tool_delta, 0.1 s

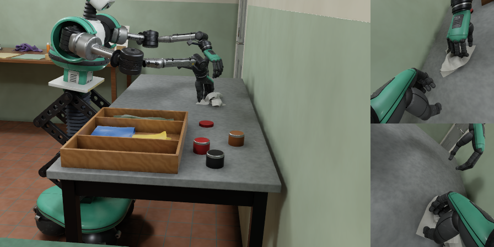R 92 463 1795, 1 100 -1, 34 1 94, 37, tips 15 21 124, 21 73 125, 4 73 125, -13 74 122, -27 76 109. L 151 385 2003, 0 100 -2, -63 2 77, 37, tips 15 -21 124, 21 -73 125, 4 -73 125, -12 -74 122, -28 -75 110. Base. Camera 1325, 1 32 95, 100 -3 0

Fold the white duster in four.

R500500501500500500501t500500500i500500500m500500500r500500500l500500500 L500500500500500500501t500500500i500500500m500500500r500500500l500500500
